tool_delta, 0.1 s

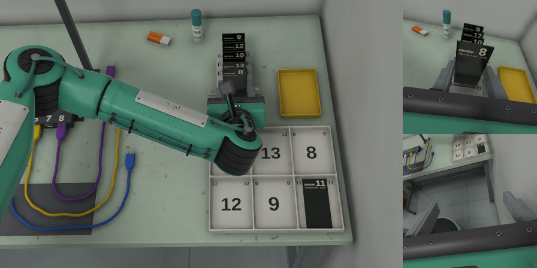R 136 645 -191, -8 55 83, 99 10 3, 110. L 22 850 601, 1 38 93, 100 -1 -1, 50. Camera 960, -5 87 50, 100 6 0

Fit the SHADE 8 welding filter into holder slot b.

R500500500500500500500 L495500503500501500491
